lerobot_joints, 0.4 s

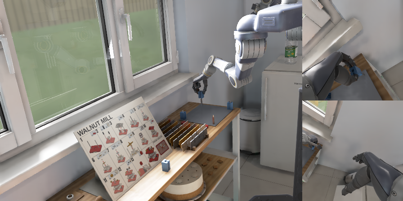R joints 74 84 -49 101 77 -96 19, 460 -374 422, 0 0 -100, 100 0 0, 96, tips 15 -12 123, 21 106 124, 4 106 125, -13 107 122, -28 104 102. L joints -44 53 22 41 -44 -64 48, 621 -88 97, 1 0 -100, -98 -21 0, 21, tips 15 -28 124, 24 -65 125, 6 -64 125, -10 -43 56, -22 -41 51. Torso joints 617. Base. Camera -590 1290 706, 74 -59 -33, -65 -75 -10
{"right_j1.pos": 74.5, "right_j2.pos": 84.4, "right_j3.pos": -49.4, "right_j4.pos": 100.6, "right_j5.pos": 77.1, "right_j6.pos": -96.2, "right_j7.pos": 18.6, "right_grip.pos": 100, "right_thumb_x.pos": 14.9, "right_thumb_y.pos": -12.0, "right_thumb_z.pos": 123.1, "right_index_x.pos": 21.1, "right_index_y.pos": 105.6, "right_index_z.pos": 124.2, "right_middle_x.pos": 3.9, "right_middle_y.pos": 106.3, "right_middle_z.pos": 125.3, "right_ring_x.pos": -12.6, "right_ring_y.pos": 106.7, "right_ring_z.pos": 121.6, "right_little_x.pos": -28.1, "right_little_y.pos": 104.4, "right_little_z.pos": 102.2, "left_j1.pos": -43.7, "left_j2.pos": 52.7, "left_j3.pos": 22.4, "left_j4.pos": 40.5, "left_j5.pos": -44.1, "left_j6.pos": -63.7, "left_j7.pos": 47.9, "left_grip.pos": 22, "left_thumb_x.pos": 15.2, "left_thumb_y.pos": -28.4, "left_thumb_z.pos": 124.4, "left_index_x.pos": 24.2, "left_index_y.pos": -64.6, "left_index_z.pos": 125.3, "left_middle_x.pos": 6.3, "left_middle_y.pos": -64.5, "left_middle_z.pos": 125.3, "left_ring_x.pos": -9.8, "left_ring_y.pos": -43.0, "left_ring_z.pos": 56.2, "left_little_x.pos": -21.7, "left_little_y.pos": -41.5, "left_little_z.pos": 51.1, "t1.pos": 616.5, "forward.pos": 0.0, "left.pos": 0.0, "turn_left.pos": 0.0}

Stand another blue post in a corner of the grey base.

{"right_j1.pos": 74.5, "right_j2.pos": 84.4, "right_j3.pos": -49.4, "right_j4.pos": 100.6, "right_j5.pos": 77.1, "right_j6.pos": -96.2, "right_j7.pos": 18.6, "right_grip.pos": 100, "right_thumb_x.pos": 14.9, "right_thumb_y.pos": -12.0, "right_thumb_z.pos": 123.1, "right_index_x.pos": 21.1, "right_index_y.pos": 105.6, "right_index_z.pos": 124.3, "right_middle_x.pos": 3.9, "right_middle_y.pos": 106.3, "right_middle_z.pos": 125.3, "right_ring_x.pos": -12.6, "right_ring_y.pos": 106.7, "right_ring_z.pos": 121.6, "right_little_x.pos": -28.2, "right_little_y.pos": 104.3, "right_little_z.pos": 102.2, "left_j1.pos": -43.2, "left_j2.pos": 52.5, "left_j3.pos": 22.0, "left_j4.pos": 37.8, "left_j5.pos": -44.7, "left_j6.pos": -61.5, "left_j7.pos": 49.9, "left_grip.pos": 7, "left_thumb_x.pos": 16.5, "left_thumb_y.pos": -41.3, "left_thumb_z.pos": 120.5, "left_index_x.pos": 22.7, "left_index_y.pos": -59.0, "left_index_z.pos": 123.2, "left_middle_x.pos": 5.9, "left_middle_y.pos": -58.3, "left_middle_z.pos": 122.9, "left_ring_x.pos": -10.0, "left_ring_y.pos": -42.4, "left_ring_z.pos": 55.7, "left_little_x.pos": -20.9, "left_little_y.pos": -40.7, "left_little_z.pos": 52.0, "t1.pos": 616.6, "forward.pos": 0.0, "left.pos": 0.1, "turn_left.pos": 0.0}
